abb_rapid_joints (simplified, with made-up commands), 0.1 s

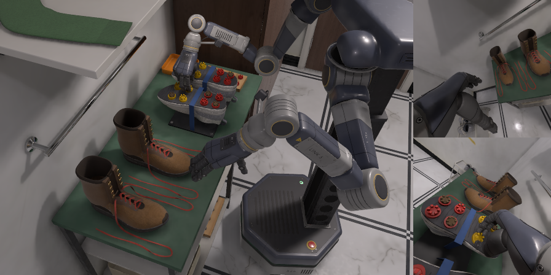R joints -7 32 17 79 27 -99 -70, 521 -132 174, 0 0 -100, 37 93 -1, 16, tips 15 30 125, 24 61 125, 6 61 125, -10 43 56, -22 42 51. L joints 89 70 -51 105 75 -95 3, 403 441 411, 0 0 -100, -100 0 0, 96, tips 15 12 123, 21 -106 124, 4 -106 125, -13 -107 122, -28 -104 102. Torso joints 709. Base. Camera 427 972 1144, 1 -65 -76, -100 -3 1
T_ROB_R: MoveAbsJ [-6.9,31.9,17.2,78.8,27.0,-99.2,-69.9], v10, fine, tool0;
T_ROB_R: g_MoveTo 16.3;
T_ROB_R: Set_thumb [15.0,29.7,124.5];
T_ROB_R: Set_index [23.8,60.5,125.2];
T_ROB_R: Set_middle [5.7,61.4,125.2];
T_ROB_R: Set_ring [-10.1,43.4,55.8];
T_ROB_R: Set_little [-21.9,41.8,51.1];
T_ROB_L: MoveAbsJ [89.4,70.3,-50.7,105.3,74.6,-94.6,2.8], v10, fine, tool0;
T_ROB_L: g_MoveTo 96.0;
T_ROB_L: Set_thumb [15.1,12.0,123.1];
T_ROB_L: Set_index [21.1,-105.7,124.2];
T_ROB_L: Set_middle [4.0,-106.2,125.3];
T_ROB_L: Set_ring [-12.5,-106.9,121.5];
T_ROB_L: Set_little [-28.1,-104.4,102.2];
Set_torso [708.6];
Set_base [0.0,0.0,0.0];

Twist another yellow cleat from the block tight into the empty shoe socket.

T_ROB_R: MoveAbsJ [-7.8,30.5,18.0,80.8,26.5,-97.2,-66.6], v80, fine, tool0;
T_ROB_R: g_MoveTo 1.3;
T_ROB_R: Set_thumb [16.5,54.7,115.0];
T_ROB_R: Set_index [21.8,48.5,121.2];
T_ROB_R: Set_middle [5.7,48.4,119.2];
T_ROB_R: Set_ring [-10.2,43.0,55.6];
T_ROB_R: Set_little [-21.4,41.4,51.3];
T_ROB_L: MoveAbsJ [89.4,70.3,-50.7,105.2,74.6,-94.6,2.8], v10, fine, tool0;
Set_base [0.1,0.1,0.0];
